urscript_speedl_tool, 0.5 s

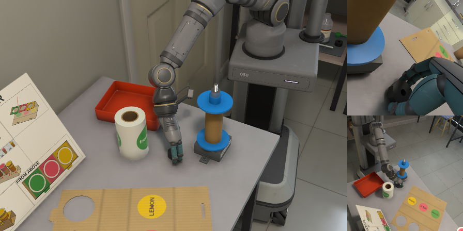R -18 818 766, 0 100 0, 17 0 -99, 34, tips 13 15 104, 20 62 105, 5 62 105. Base. Camera 831, -2 66 75, 100 3 0

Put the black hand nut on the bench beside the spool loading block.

speedl(in_tool([0.000, -0.001, -0.032, 0.00, 0.00, -0.02]), a=5)
rq_move(110)
set_thumb([0.000, -0.021, 0.000])
set_index([0.000, 0.020, 0.000])
set_middle([0.000, 0.021, 0.000])
set_base([0.000, 0.000, 0.000])
